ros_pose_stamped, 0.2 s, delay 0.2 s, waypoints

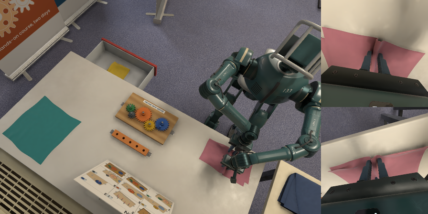R 458 -6 817, 27 -2 -96, 1 100 -1, 19. L 555 -4 815, -2 -4 -100, 0 -100 4, 19. Base. Camera 934 -277 1955, -40 -17 -90, -51 86 6
right_pose: {position: {x: 0.4579, y: -0.0061, z: 0.8165}, orientation: {x: 0.004, y: 0.991, z: -0.008, w: 0.136}}
right_gripper: {position: 0.0189}
left_pose: {position: {x: 0.5547, y: -0.0041, z: 0.8151}, orientation: {x: 1.000, y: 0.001, z: -0.009, w: 0.020}}
left_gripper: {position: 0.0192}
base: {forward: 0.0000, left: 0.0000, turn_left: 0.000}

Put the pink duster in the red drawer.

right_pose: {position: {x: 0.4581, y: -0.0060, z: 0.8143}, orientation: {x: 0.004, y: 0.991, z: -0.008, w: 0.136}}
right_gripper: {position: 0.0099}
left_pose: {position: {x: 0.5546, y: -0.0042, z: 0.8123}, orientation: {x: 1.000, y: 0.002, z: -0.011, w: 0.019}}
left_gripper: {position: 0.0103}
base: {forward: -0.0003, left: 0.0000, turn_left: 0.000}
